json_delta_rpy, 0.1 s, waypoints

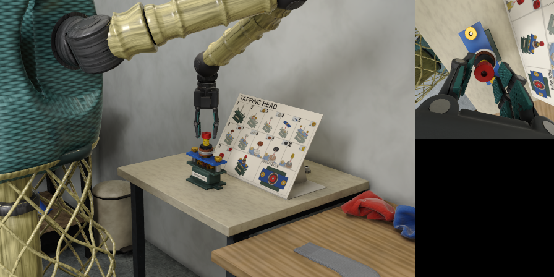R 543 -163 187, 0 0 -100, 63 -78 0, 43. Base. Camera -811 -1478 708, 69 67 -28, 70 -72 1

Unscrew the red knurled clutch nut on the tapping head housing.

{"arm": {"position": {"x": -0.6, "y": 0.5, "z": -0.8}, "rotation": {"roll": 0.0, "pitch": 0.0, "yaw": -25.5}}, "base": {"forward": -0.4, "left": 0.0, "turn_left": 0.0}}
